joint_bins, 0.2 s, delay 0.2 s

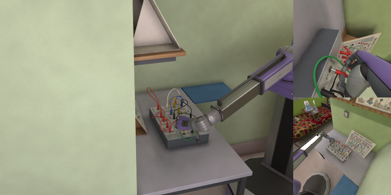R joints 0 76 287 -60 -90 40, 750 -176 898, -62 -51 -60, 64 -77 -1, 0, tips 17 37 105, 20 56 103, 7 32 70, -8 29 64, -17 31 56. Torso joints 714. Base. Camera 1866 964 1928, -53 -71 -47, -80 60 0

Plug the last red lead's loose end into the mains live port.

128 127 129 128 128 129 0 128 128 128 128 128 128 128 128 128 128 128 128 128 128 128 128 128 128 128
